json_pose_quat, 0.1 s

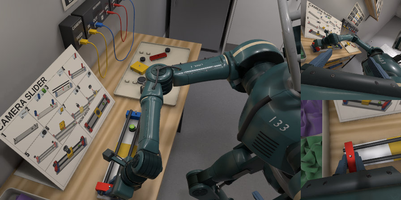R 544 29 49, 50 -19 -84, -34 -94 0, 23. L 307 243 307, 19 -97 -13, -88 -22 42, 110. Base. Camera 482 395 792, -11 -69 -71, -99 15 0
{"right": {"position": [0.544, 0.029, 0.049], "rotation": [0.050, 0.946, -0.165, 0.276], "gripper": 0.023}, "left": {"position": [0.307, 0.243, 0.307], "rotation": [0.522, 0.668, -0.342, 0.406], "gripper": 0.110}, "base": [0.000, 0.000, 0.000]}

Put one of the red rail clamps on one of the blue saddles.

{"right": {"position": [0.546, 0.025, 0.045], "rotation": [0.055, 0.946, -0.165, 0.273], "gripper": 0.000}}
